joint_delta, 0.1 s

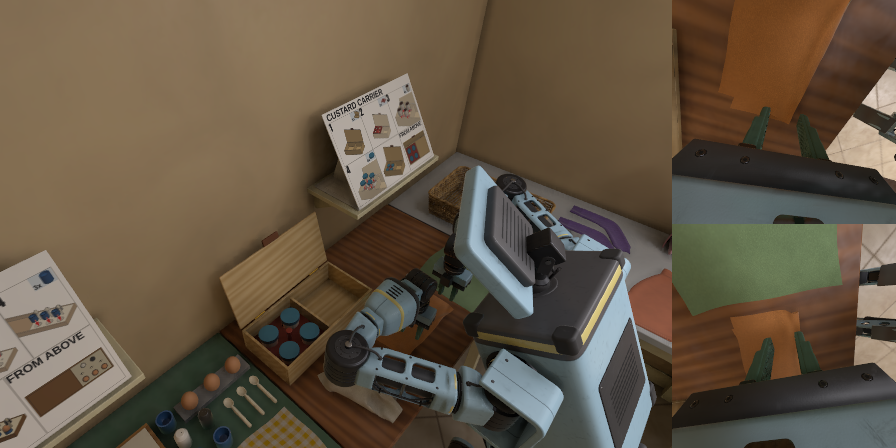R joints 132 33 -97 129 -85 84 6, 369 -100 76, 1 0 -100, -100 0 -1, 30. L joints 128 32 -94 128 94 -86 13, 375 98 74, 0 0 -100, -99 -14 0, 38. Torso joints 338. Base. Camera 38 812 1141, 51 -57 -65, -74 -67 0

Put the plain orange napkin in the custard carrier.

R504517503506505504489503 L513484491487507509576503 T498 B500500500
